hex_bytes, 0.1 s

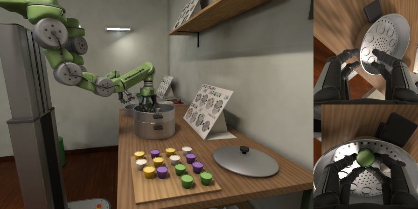R -53 273 1097, 0 100 0, 85 0 52, 34, tips 18 -25 146, 18 25 147, -18 8 147, -18 -8 147. L -268 299 1541, 39 91 -15, 85 -42 -32, 29, tips 18 23 146, 18 -23 146, -18 -23 146, -18 23 147. Base. Camera 1242, 0 21 98, 100 2 0

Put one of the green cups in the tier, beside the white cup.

7FA7FE801800800800CAD80078F80D80087280A800800800800800800800800800800800800C4E800800800800800800800800800800800800800800800
